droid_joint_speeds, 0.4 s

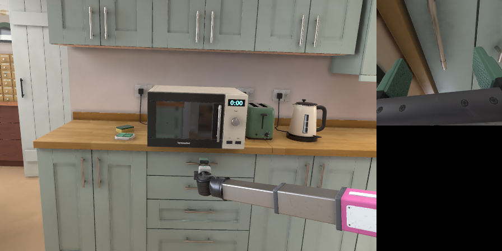R joints 44 81 175 194 -97 -52 12, 575 -801 773, -9 -100 0, 1 0 -100, 94. Camera 787 493 1284, -10 -97 -22, -100 9 3

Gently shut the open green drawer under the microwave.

done
